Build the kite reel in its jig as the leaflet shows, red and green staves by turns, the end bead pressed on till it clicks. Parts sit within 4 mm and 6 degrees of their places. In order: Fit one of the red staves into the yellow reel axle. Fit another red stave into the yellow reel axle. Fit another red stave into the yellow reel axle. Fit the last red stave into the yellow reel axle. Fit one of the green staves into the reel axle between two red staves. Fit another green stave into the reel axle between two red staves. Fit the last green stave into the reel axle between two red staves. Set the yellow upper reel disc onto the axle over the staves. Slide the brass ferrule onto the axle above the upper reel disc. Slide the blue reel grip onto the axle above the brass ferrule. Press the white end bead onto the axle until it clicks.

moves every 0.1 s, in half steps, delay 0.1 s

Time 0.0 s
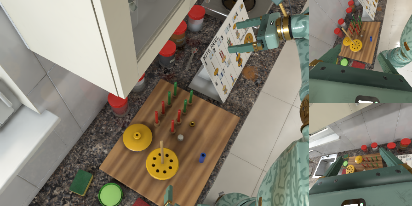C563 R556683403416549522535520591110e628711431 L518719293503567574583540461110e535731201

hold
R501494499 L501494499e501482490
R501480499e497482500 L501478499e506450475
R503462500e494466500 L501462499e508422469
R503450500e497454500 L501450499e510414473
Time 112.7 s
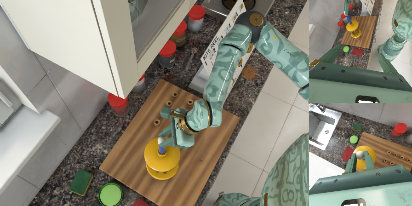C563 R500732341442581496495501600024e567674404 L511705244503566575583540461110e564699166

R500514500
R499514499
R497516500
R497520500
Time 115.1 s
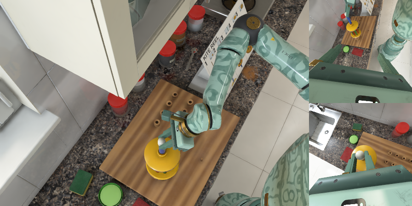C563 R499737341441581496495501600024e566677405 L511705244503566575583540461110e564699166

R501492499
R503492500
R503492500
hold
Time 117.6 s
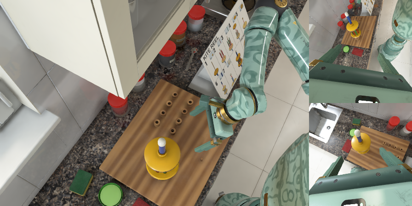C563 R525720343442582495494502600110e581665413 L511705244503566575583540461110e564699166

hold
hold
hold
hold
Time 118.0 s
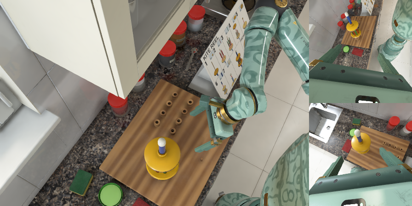C563 R525720343442582495494502600110e581665413 L511705244503566575583540461110e564699166

hold
hold
hold
hold
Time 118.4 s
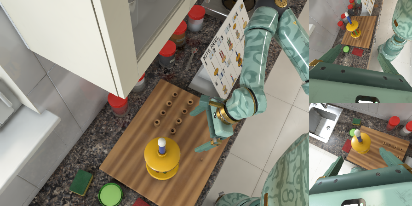C563 R525720343442582495494502600110e581665413 L511705244503566575583540461110e564699166

done
